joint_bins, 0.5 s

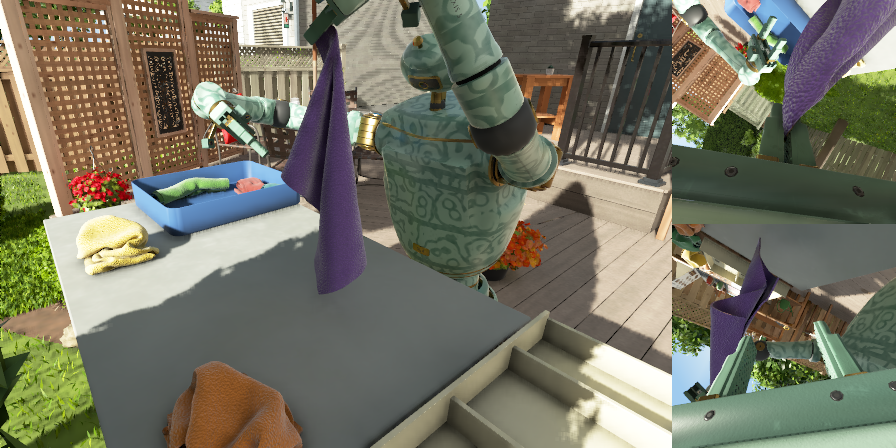R joints 122 59 -90 85 -52 97 39, 549 -214 1042, -14 89 -42, -71 -39 -58, 60. L joints 127 17 -37 59 149 -123 49, 574 62 1269, 10 -82 -56, 85 36 -38, 3. Torso joints 151. Base. Camera 975 619 1232, -58 -72 -39, -78 62 1

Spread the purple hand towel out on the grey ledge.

133 126 116 132 140 110 199 140 130 122 137 122 119 120 92 4 128 128 128 128
